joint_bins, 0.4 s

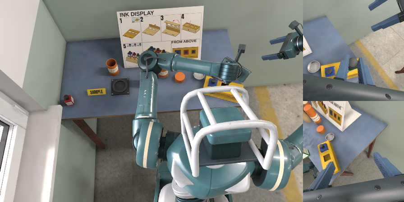R joints 78 45 -41 78 -82 94 -36, 563 -232 225, 25 62 -74, 93 -36 1, 90. L joints 103 10 -74 108 -113 87 67, 433 -99 242, 60 -36 -71, -52 -86 -1, 20. Torso joints 246. Base. Camera -170 132 1094, 41 11 -90, 18 -98 -4

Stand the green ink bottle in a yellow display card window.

128 128 128 128 128 128 128 210 108 120 111 123 107 104 118 24 128 128 128 128
